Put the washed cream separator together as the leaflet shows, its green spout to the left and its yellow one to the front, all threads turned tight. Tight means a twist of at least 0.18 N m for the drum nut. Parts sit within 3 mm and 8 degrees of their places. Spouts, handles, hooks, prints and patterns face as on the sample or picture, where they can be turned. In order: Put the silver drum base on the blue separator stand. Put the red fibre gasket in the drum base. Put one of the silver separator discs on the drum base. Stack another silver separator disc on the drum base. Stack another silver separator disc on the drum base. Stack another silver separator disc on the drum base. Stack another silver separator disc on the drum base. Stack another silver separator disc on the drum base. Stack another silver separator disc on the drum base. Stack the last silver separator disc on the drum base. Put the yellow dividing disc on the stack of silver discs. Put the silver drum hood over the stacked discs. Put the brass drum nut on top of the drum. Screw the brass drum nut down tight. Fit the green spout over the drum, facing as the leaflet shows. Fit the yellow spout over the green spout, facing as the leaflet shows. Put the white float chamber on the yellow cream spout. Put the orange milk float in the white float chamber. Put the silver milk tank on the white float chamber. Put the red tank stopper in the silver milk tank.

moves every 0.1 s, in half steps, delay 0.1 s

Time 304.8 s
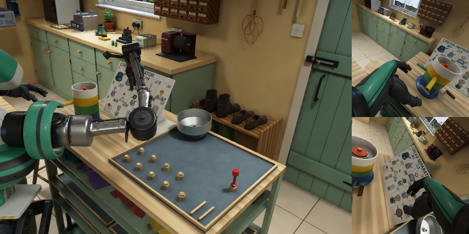C527 R461623563503600505498495600034t515523624i524572626m506571625r490540566l479539560e475622468 L345644567581558511514500401086t515504624i524403625m506403626r490459566l478461560e247664501

R606500495502512498500
R606500499504512496500
R608500501504512496500
R608502501504512498500
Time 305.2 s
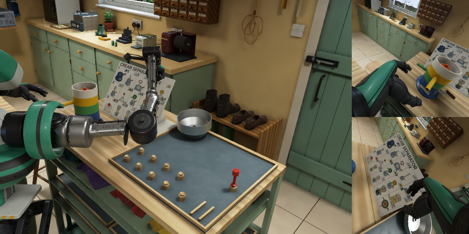C527 R484623562505600507507493599034t515523624i524572626m506571625r490540566l479539560e475622465 L345644567581558511514500401086t515504624i524403625m506403626r490459566l478461560e247664501

R606504503504512498500
R606506503502510498500
R604516503502510498500
R600530503504510498500
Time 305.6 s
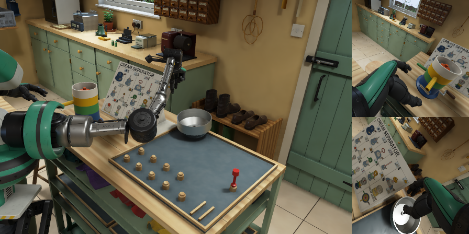C527 R507625563506599508515491599034t515523624i524572626m506571625r490540566l479539560e475622469 L345644567580558511514500401086t515504624i524403625m506403626r490459566l478461560e247664501

R592548503504510496500
R580564502504510496500
R562582502504508498500
R546594501502508498500
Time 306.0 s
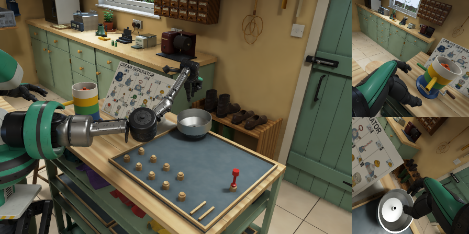C527 R524639563508599510521488597034t515523624i524572626m506571625r490540566l479539560e475623469 L345644567580558511514500401086t515504624i524403625m506403626r490459566l478461560e247664501

R526594499502508498500
R512586498502506500500e503512476 Le500500500
R504564498
R500540502502502500500
